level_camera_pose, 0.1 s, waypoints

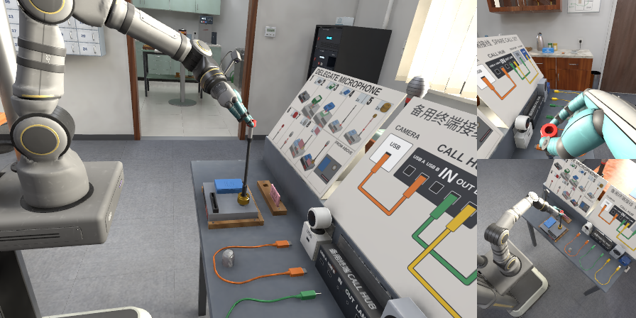R 43 197 644, 71 71 0, 1 -1 -100, 8, tips 13 24 104, 13 53 105, 5 38 52. Base. Camera 1266, 3 42 91, 100 -8 0
R511549411571571500501499400008t500500500i500500500m500500500 B500500500

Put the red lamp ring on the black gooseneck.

R511552411571570501501500400000t501513497i502487496 B501501500
